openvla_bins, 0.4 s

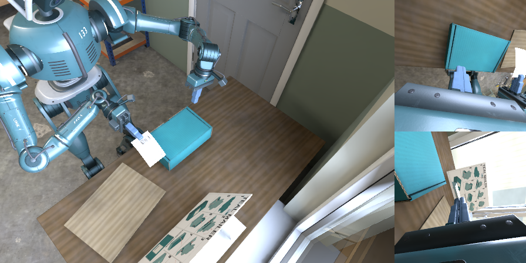R -211 21 982, 72 68 -13, 22 -41 -89, 0. L -10 -127 1064, -23 69 68, -67 40 -63, 0. Base. Camera 986, 5 -56 -82

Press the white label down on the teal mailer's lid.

169 91 164 126 129 126 0 133 137 123 133 132 126 0 128 128 128
